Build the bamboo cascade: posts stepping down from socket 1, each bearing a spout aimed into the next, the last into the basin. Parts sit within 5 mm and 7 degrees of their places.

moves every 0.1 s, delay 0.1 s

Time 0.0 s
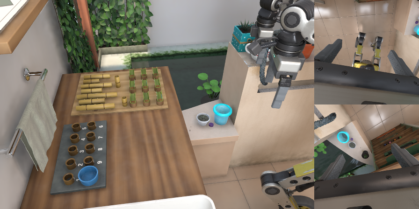C540 R602626482500600500483500401110e667588509 L581607392500600500516500599110e629575344

hold
R500498500 L500498500
R500493500e500493500 L500493500e500493500
R500487500e500486500 L500487500e500486500
R500482500e500481500 L500482500e500481500
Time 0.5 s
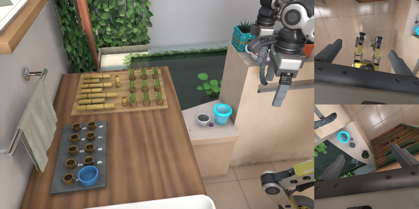C540 R602624482500600500483500401110e667586509 L581604392500600500516500599110e629574344

R500477500e500479499 L500477500e500480501
R500475500e500478499 L500475500e499480502
R500478500e500480500 L500478500e499480501
R500479500e500480500 L500479500e500480500
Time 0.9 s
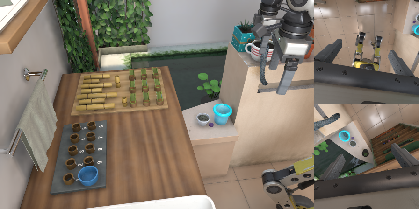C540 R602614482500600500483500401110e667577509 L581594392500600500516500599110e629565344

R500479500e500480500 L500479500e500480500
R500481500e500480500 L500481500e500480500
R500482500e500480500 L500482500e500480499
R500480500e500480500 L500480500e500480500
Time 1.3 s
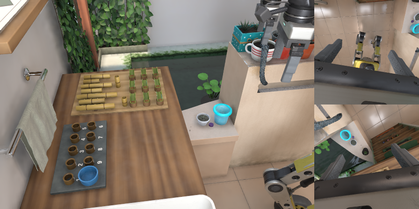C540 R602605482500600500483500401110e666568509 L581585392500600500516500599110e629556345

R500480500e500480500 L500480500e500480500
R500480500e500480500 L500481500e500480500
R500481500e500480500 L500481500e500480500
R500481500e500480500 L500481500e500480500
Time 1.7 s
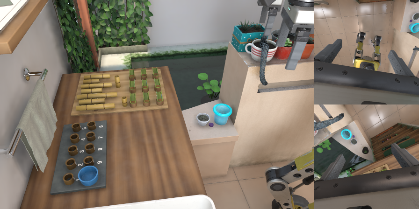C540 R602596482500600500483500401110e667559509 L581576392500600500516500599110e629547344

R500482500e500481501 L500482500e500480499
R500486500e500482502 L500486500e501480497
R500492500e500488502 L500492500e501486498
L500497500
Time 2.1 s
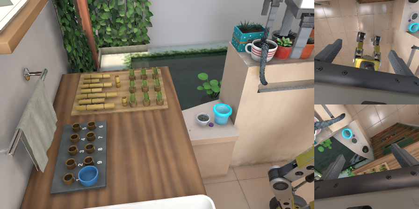C540 R602589482500600500483500401110e667551509 L581569392500600500516500599110e629538344

hold
hold
hold
hold
B506500498
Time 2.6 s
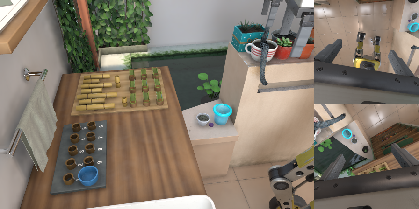C540 R602589482500600500483500401110e667550509 L581569392500600500516500599110e630537344

B516500494
B529500489
B540499485
B549499482
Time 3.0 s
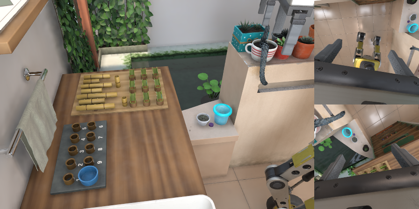C540 R597588485500600500482500402110e662550511 L575569395500600500518500598110e622537346

B556499480
B561499478
B563499477
B562499477
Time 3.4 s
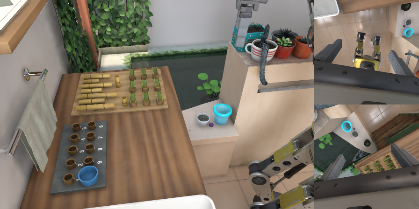C540 R575588496500600500475500403110e640550518 L547569408500600500525500597110e587537357

B559499478
B553499480
B546499483
B536499487
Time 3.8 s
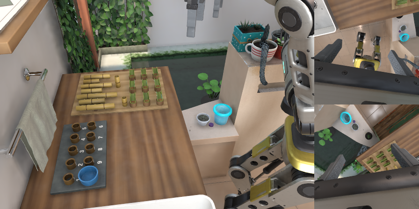C540 R558589507500600500469500405110e627550524 L525569421500600500531500595110e566537366

B525499491
B513500495
B503500501
B499500509
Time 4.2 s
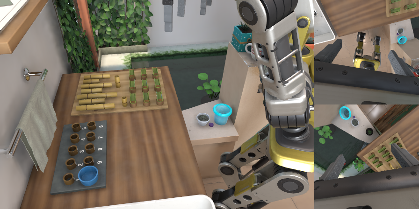C540 R550589513500600500466500406110e618550528 L513569428500600500534500594110e553537372

B499500520
B501500530
R498501499 B501500539
L500500499 B501500547
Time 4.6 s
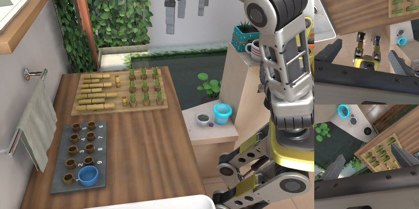C540 R545588509500600500472500404110e613550528 L514569422500600500528500596110e556537368

B501500555
L500500499 B501500562
B501500568
L500500499 B501500573
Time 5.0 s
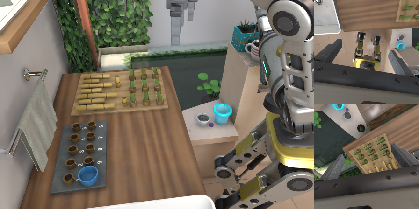C540 R531589496500600500488500401110e594550526 L515569405500600500512500599110e565537359

R500499499 B500500576
B500500577
B501500578
B501500577
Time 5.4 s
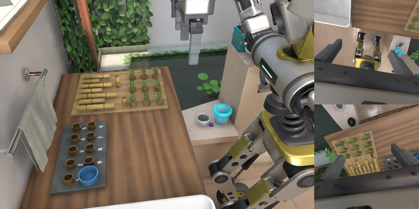C540 R516588474500600500511500401110e570550518 L521569382500600500489500599110e581537349

B501500575
B500500571
B500500566
B500501560
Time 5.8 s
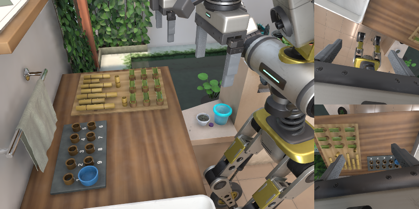C540 R506589450500600500534500406110e549550505 L532569362500600500466500594110e598537343

B501500554
B501500546
L499500501 B500500536
R500500501 B500500527
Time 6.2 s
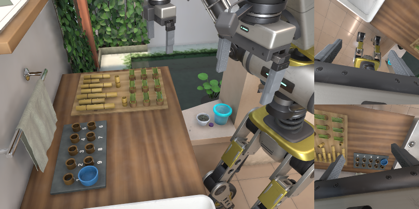C540 R502588431500600500549500413110e535550493 L543569348500600500450500587110e611537341

R500500501 B500500517
R499500502 L499500501 B500500507
hold
R500500501
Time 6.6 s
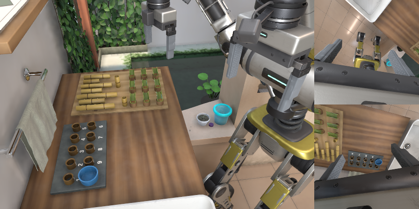C540 R502589425500600500554500416110e531550489 L547569345500600500446500584110e616537342

hold
hold
hold
R498500503500501501500
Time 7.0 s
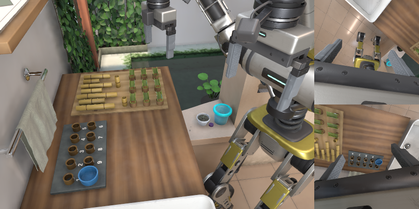C540 R502589425500600500554500416110e531550489 L547569345500600500446500584110e615537342

R495499507500503502500
R491498512500505502500
R488498518499507503500e507501511
R486498524499509505500e511501516
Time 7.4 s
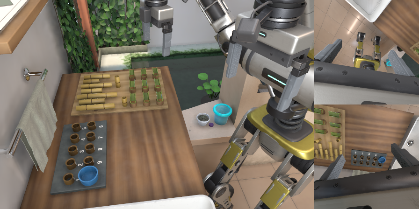C540 R498588430496600499548501412110e533551492 L547569345500600500446500584110e615537342

R484498529499511506500e511504518
R482499534499513506500e512506520
R480501539498514506500e513508523
R481503543498515505500e513511525
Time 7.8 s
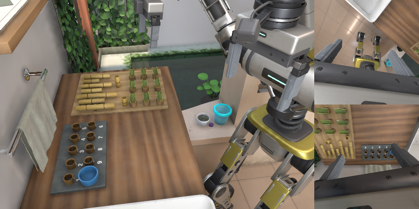C540 R491587443488599499533503406110e537552499 L547569345500600500446500584110e615537342

R482506547498516505500e513514525
R483510549498516505500e514517526
R484514549498516504500e513520526
R486519548497515504500e511524525
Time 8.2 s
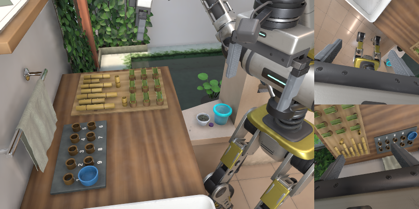C540 R483591464481598498509500400110e542559511 L547569345500600500446500584110e615537342

R487524545497515503500e509527523
R488529541498514502500e506528520
R489533535498512501500e504529518
R490536528498510500500e501532516
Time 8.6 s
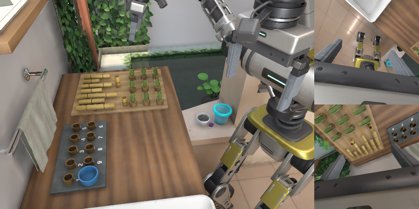C540 R476604484477597498485494401110e546574523 L547569345500600500446500584110e615537342

R490538521499508500500e498531512
R490538514499506500500e496530509
R489537507499504500500e493529506
R489535500500503500500e488528502
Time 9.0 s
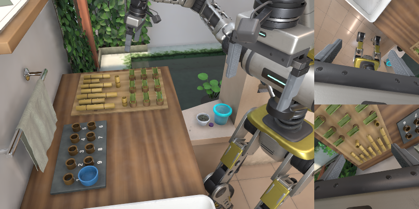C540 R472619491477597498476492403110e545585527 L547569345500600500446500584110e615537342

R489532494e486525499
R488529489502500501500e485523497
R488525486503498502500e486519496
R489520484503497503500e486515495
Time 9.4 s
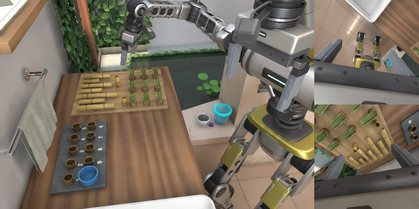C540 R467633487476597499475493403110e540596527 L547569345500600500446500584110e615537342

R490516484503498503500e486513494
R490513484503497503500e487509494
R490510484503497503500e488506493
R491507485502497503500e489505493
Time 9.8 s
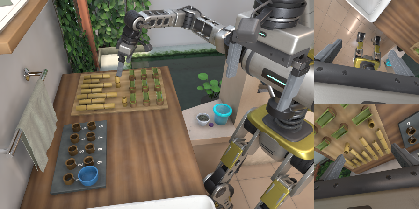C540 R462640480471596503480497402110e534602524 L547569345500600500446500584110e615537342

R493505487502498502500
R494504490502498502500
R496502492502498502500
R498501495
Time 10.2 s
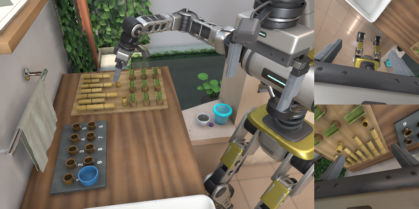C540 R459642475468594505483499401110e529604521 L547569345500600500446500584110e615537342

R498501497501499501500
hold
R500500500
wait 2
R503508500
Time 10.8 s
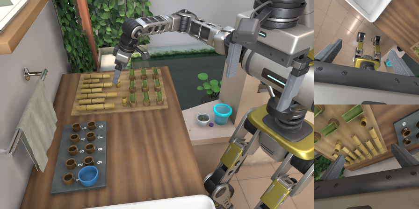C540 R459642474466594506484500401110e528604520 L547569345500600500446500584110e615537342

R505517499500500500477
R508526498500501500500
R510532498499502500460
R510535498499502500460
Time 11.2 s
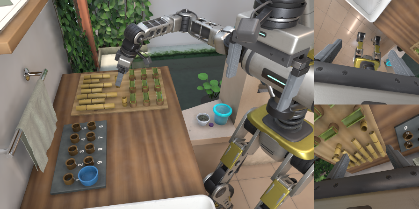C540 R461649473466594506484500401087e530604521 L547569345500600500446500584110e615537342

R508535498500503500483
R504529499500503500500
R500521500499502500500
R499511501
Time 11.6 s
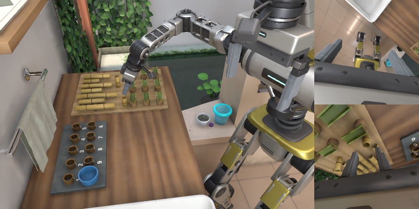C540 R464664473467594507480500402040e531604522 L547569345500600500446500584110e615537342

hold
hold
hold
R497508500501500500500
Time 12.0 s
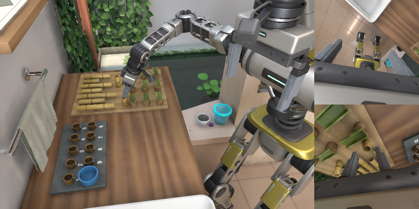C540 R464667473467594506479499402040e531604522 L547569345500600500446500584110e615537342

R493516501
R493519501
R494516502
R496512501
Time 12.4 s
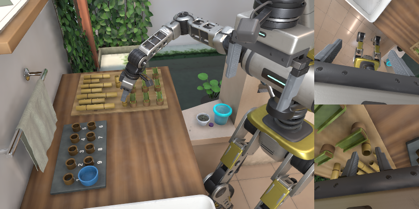C540 R461673473467594507479500402040e529606520 L547569345500600500446500584110e615537342

R497507500
R499504500
hold
R500501500
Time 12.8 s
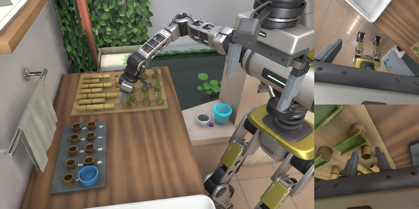C540 R460676473467594507479500402040e528607520 L547569345500600500446500584110e615537342

R500500500500500500470
hold
hold
hold
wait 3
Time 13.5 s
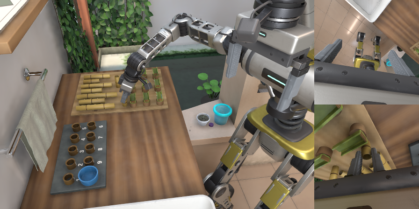C540 R460676473467594507479500402022e528607520 L547569345500600500446500584110e615537342

hold
R500488500500500500490
R499475497
R495471482
R490474466
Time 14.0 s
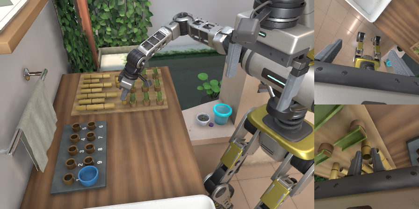C540 R460671473467594507479500402022e528606520 L547569345500600500446500584110e615537342

R486482454
R485489449
R485494447e468513460
R485496447500498501500
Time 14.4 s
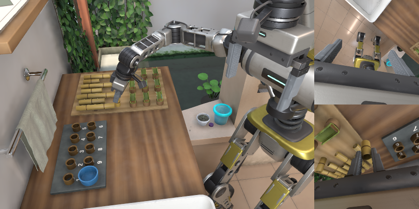C540 R455662454467594507479500402022e516613508 L547569345500600500446500584110e615537342

R484496446500492501500
R485497446500488500500
R485496446500486500500
R485496446500485501500
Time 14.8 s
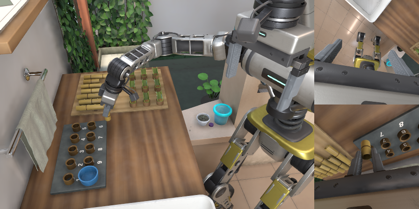C540 R449661430466594504489500401022e505617489 L547569345500600500446500584110e615537342

R485497446500485501500
R485498446499485501500
R485501447499485501500
R486506450500485500500
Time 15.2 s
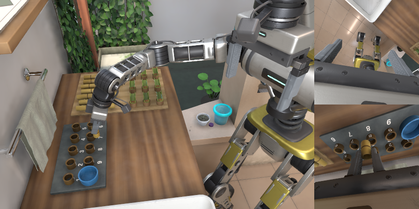C540 R442659406466594496512500401022e500617468 L547569345500600500446500584110e615537342

R490513464500488500500
R495518479499492501500
R497514492499495501500
hold
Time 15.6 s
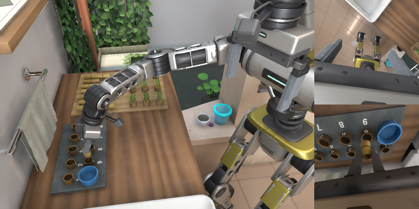C540 R438664389467594490529500404022e500617452 L547569345500600500446500584110e615537342

hold
hold
R501505500
R501509500500500499500
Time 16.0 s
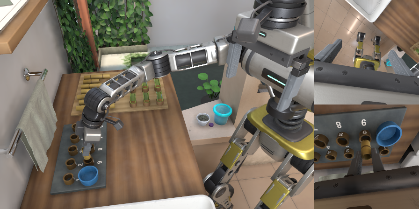C540 R438666389467594489531500405022e500618452 L547569345500600500446500584110e615537342

R500511500
R500511500
R500512500
R500512500
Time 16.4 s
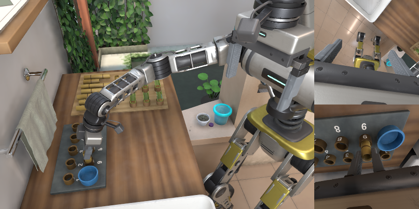C540 R438671389468594489531500405022e501620451 L547569345500600500446500584110e615537342

R500510500
R500507500
hold
R500502500
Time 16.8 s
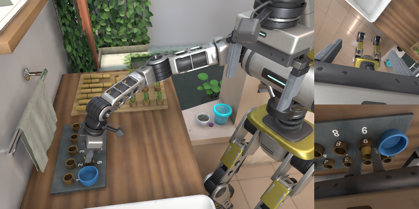C540 R438674389468594489531500405022e501621451 L547569345500600500446500584110e615537342

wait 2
R500502500500500499515
hold
R500501500500500500500
hold
